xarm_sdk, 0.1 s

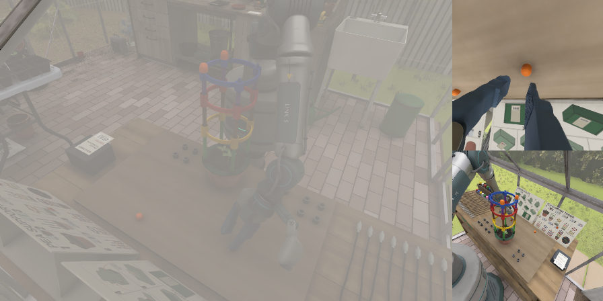R 590 361 887, 47 -15 -87, 30 96 0, 33. Base. Camera 885 570 1533, -57 -49 -66, -68 73 4
arm.set_servo_cartesian([589.8, 360.5, 887.2, -179.8, 29.8, 162.9])
arm.set_gripper_position(312)
base.move(0.0, 0.0, 0.0)

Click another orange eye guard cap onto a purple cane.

arm.set_servo_cartesian([588.9, 362.4, 875.8, -179.7, 29.8, 162.9])
base.move(0.1, 0.3, 0.0)
